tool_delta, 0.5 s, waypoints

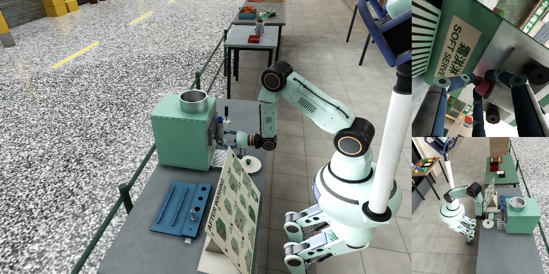R 38 833 1097, -96 12 24, -12 -99 4, 25, tips 0 -18 144, 21 6 144, -21 5 144. Base. Camera 1714, -2 59 80, 100 4 0

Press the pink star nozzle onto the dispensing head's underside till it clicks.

R501521496509500500489t500512494i478493489m522494489
